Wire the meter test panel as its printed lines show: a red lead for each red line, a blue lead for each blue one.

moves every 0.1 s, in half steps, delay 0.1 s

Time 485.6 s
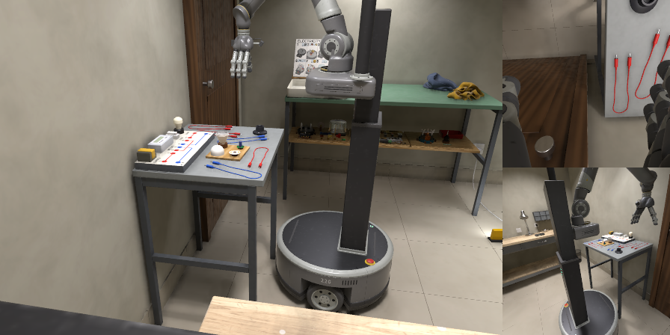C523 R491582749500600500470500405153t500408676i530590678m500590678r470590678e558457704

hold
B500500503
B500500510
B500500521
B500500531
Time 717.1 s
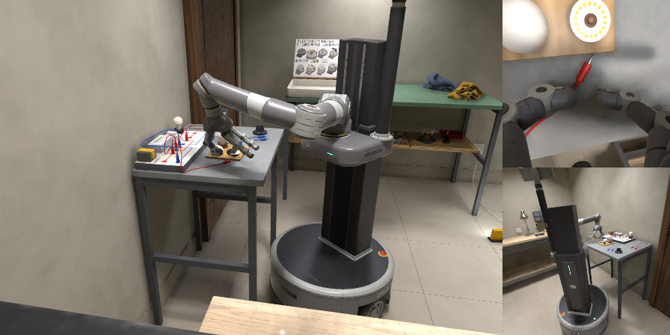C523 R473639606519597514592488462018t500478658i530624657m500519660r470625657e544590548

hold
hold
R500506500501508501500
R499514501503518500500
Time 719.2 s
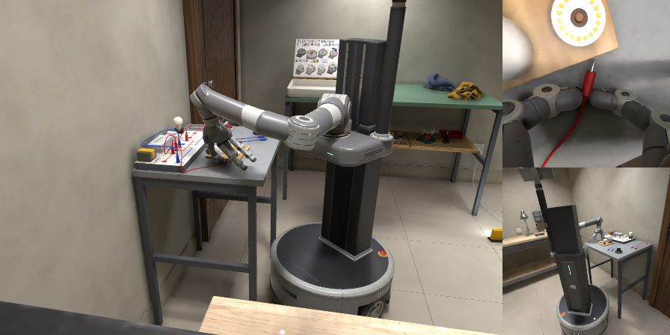C523 R472649607524596512579488439007t500484658i530624657m500514660r470625657e540601550

Rt500500498i500499501m500496497r500498501
Rt500502497i500495504m500493495r500495505
Rt500504497i500491508m500492495r500493506
Rm500493496r500492506
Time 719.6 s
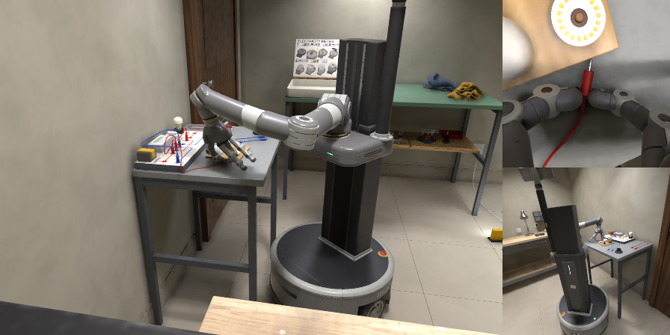C523 R472649607524596512578488439006t500484657i530623659m500512660r470623659e540601550

Rt500505498i500492506m500492496r500492506
Ri500492506r500492506
Ri500492505r500492505
Ri500493505r500492505
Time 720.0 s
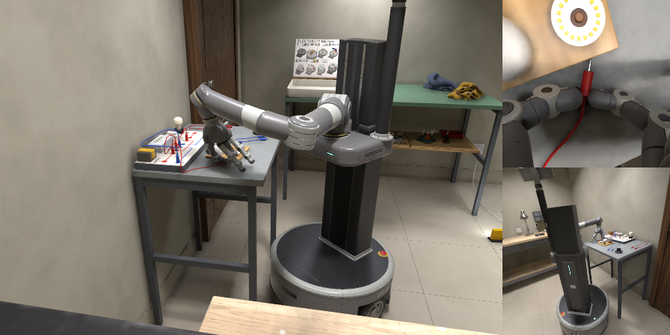C523 R472649607524596512578488439005t500484657i530613667m500512659r470613666e540600550

Ri500495503r500492505
Ri500496502r500492505
R500500503i500499500r500492505
R500502503i500497501r500494503
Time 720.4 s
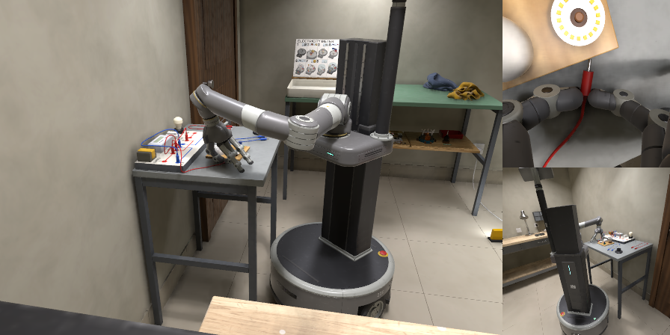C523 R472649607524596512578488439005t500484657i530604672m500512659r470605672e539600550

Ri500495502
hold
Ri500494503r500494503
hold
R500502500t500507496m500488494r500494503
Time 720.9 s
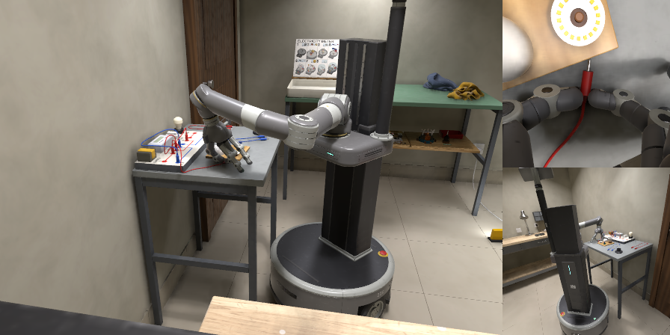C523 R472649607524596511578487439005t500484657i530599674m500512659r470604672e539600550

R499500496t500509495m500486492r500493503
R497494494i500499500m500486492
R497488497501498501500t500510495i500499500m500486492r500493503
R494472497499492499500
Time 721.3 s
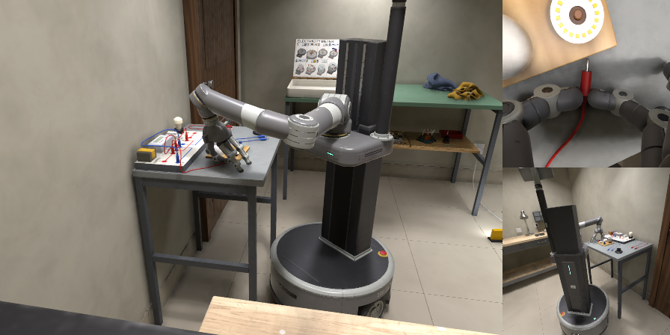C523 R472648607524596511579487439005t500484658i530595676m500512659r470600674e539599550

R490454493494480497500
R485436490490466496500
R478420485485452493500
R469418482482440490500
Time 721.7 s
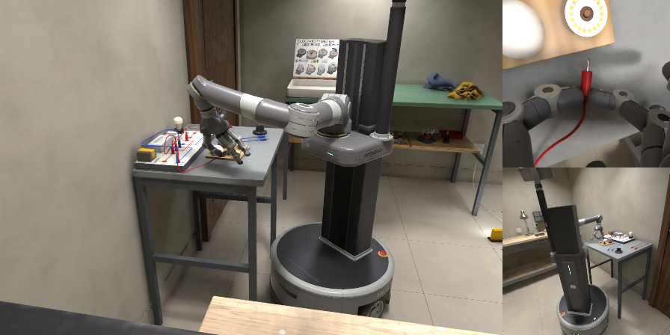C523 R470639605525596511587483453004t500485658i530595676m500512660r470595676e539587551

R467426482480434491500
R465442478478432491500
R467460479478432491500
R467480479476432492500
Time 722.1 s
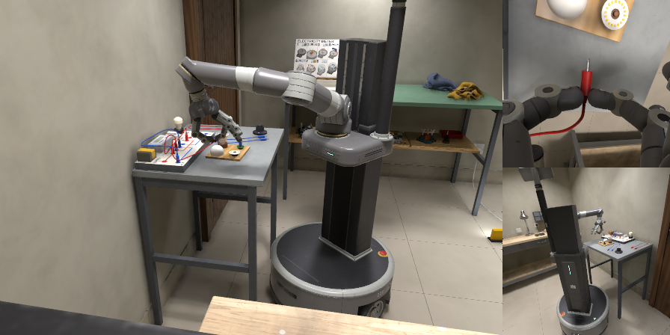C523 R463622601527596509596473503004t500485658i530595676m500512660r470595676e537563561

R467496477476432492500
R465510478476432492500
R465526478475432494500e469490532
R468544481473434495500e470504523
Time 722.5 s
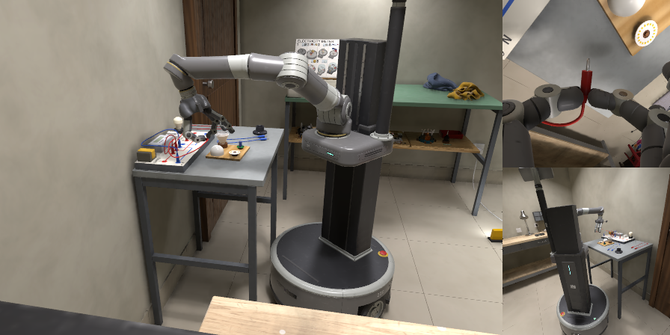C523 R455621596530595507577472557004t500485658i530595676m500512660r470595676e531553571

R471560481476438495500
R475564482480448497500
R481560485484460498500
R487546493489474500500
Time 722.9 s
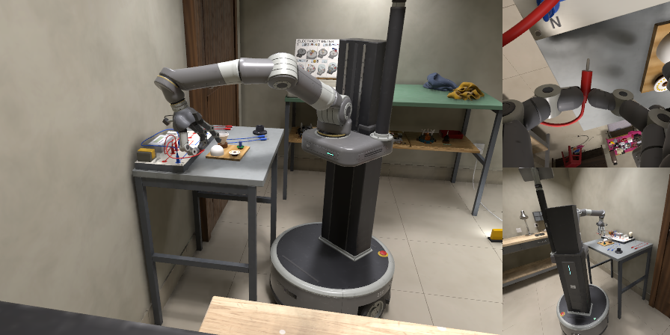C523 R448633592532595504540483590004t500485658i530595676m500512660r470595676e524555576

R494530497494488500500
R497516500m500484491
R501506499499500501500
hold
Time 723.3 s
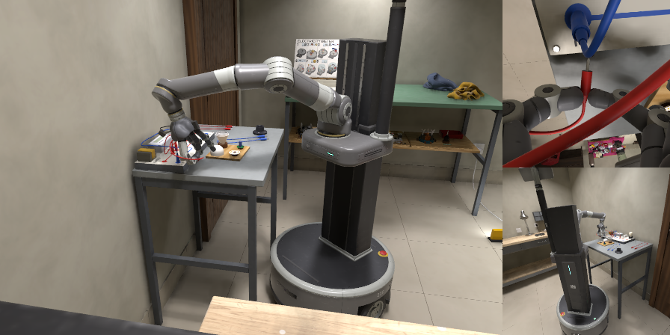C523 R447640591532595503528487595004t500485658i530595676m500512660r470595676e521558577

hold
hold
R494500503
R489500503
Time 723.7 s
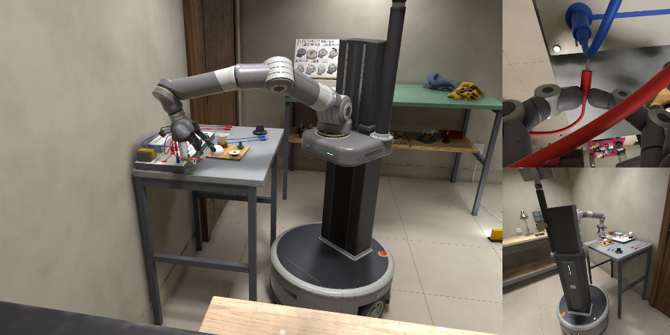C523 R447640590532595503528488595004t500484658i530595676m500512660r470595676e522558577

R486502502
R486500502
R484490504
R483482505
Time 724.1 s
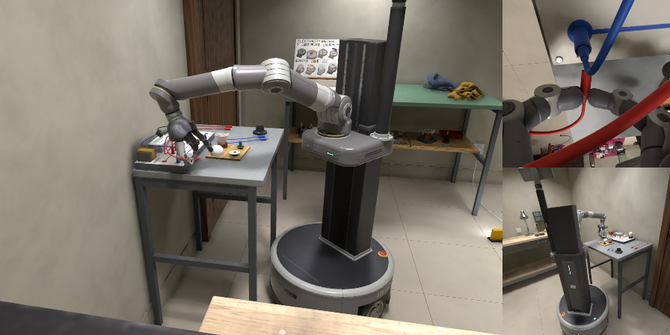C523 R444640591532595503528488595004t500484658i530595676m500511660r470595676e519559578

R480480505
R476482506
R474488505
R474492508
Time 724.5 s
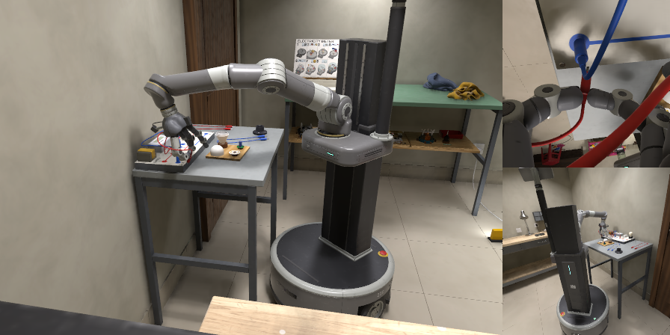C523 R439636592532595503528488595004t500484659i530595676m500511660r470595676e515560582

R479494507
R483498505
hold
hold
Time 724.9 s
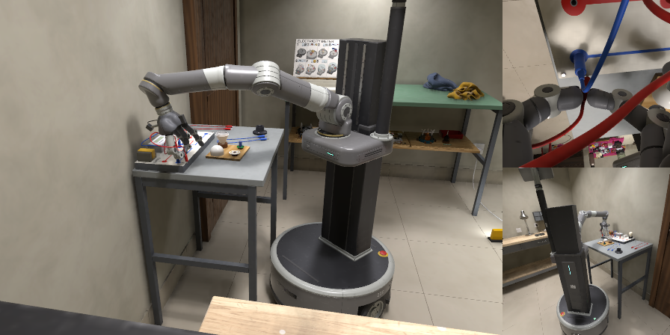C523 R434635594532595503528488595004t500484659i530595676m500511660r470595676e511563586

R500498500500500503500
hold
hold
hold
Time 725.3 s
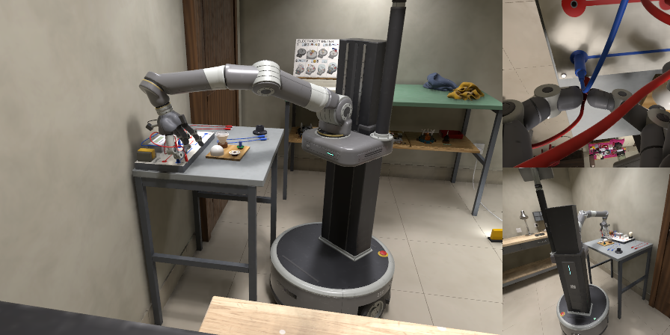C523 R434635594531595503528488595004t500484659i530595676m500511660r470595676e511562586

R503496500t500513492m500482489
R504492499t500515491m500479487
R504486499t500515490m500478486
R503478500t500516490
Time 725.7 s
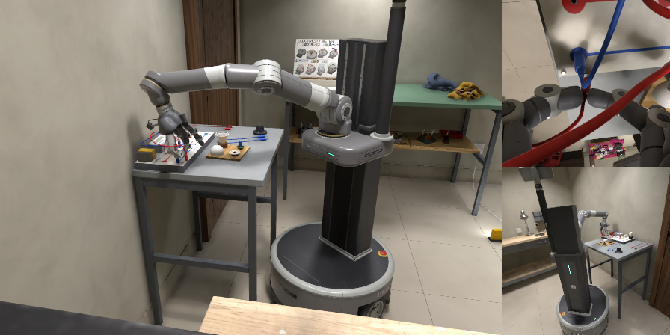C523 R435634593531595503528488595004t500484659i530595676m500511660r470595676e512562586

R500462500
R497448500500502500500
R491442503500508500500
R484444504500514503500
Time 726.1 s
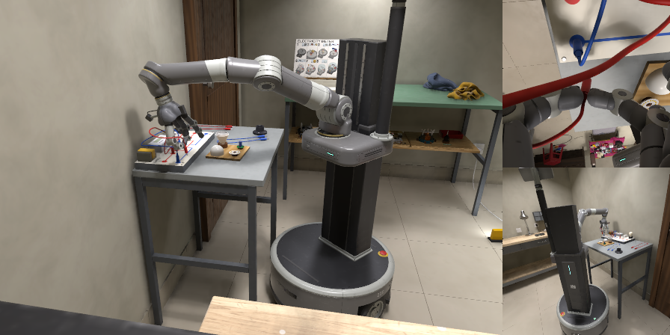C523 R435624593530595503530488595004t500485659i530595676m500511660r470595676e513558588

R470458506498528507500
R457476507496540510500
R443496513493552510500
R436508514493560510500
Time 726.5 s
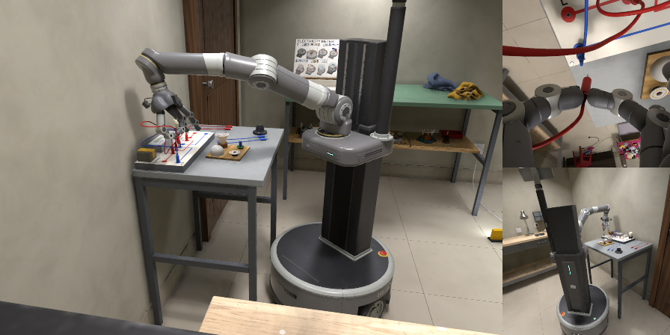C523 R427616595524597494553492584004t500485659i530595676m500511660r470595676e509558594

R443526513493554507500
R453540509491544505500e480536508
R469548505494530506500e490530490
R482550504496516504500e498522486
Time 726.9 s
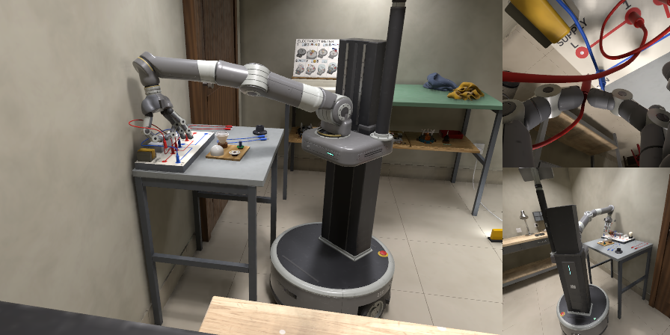C523 R415623597516597482581498559004t500485659i530595676m500511660r470595676e502566600

R493538501
R499522501
R501510499
hold
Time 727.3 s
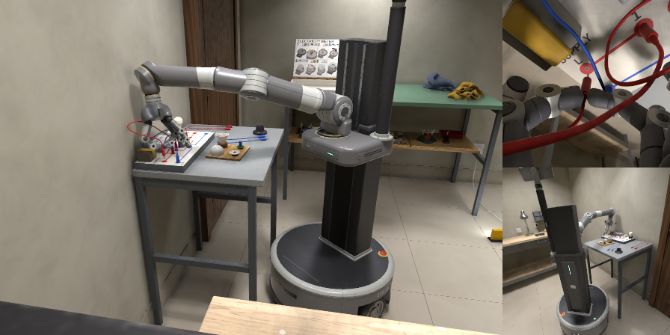C523 R413630597514597479583500555004t500485659i530595676m500511660r470595676e501569598

hold
hold
R501502501498502504500t500520486m500471479
R501504504497502508500t500521485m500470478
R503504506496502510500
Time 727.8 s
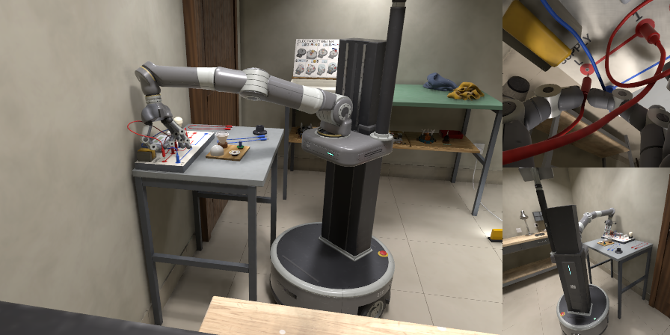C523 R413631597512597479583501555004t500485659i530595676m500511660r470595676e502569596

R501504504496500510500m500469478
R501506501
R500508500
R500512500
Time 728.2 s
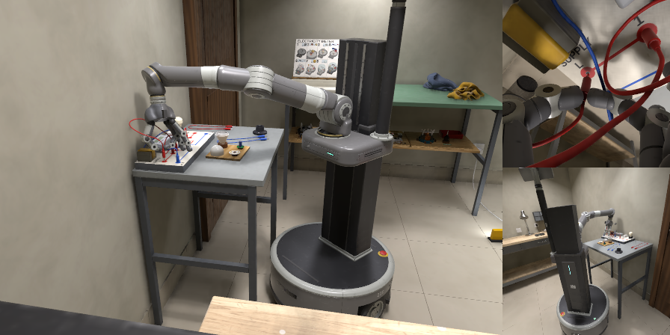C523 R414632598506597476583508555003t500484660i530595676m500511661r470595676e506566592

R500510500
hold
hold
R500508500503500497500
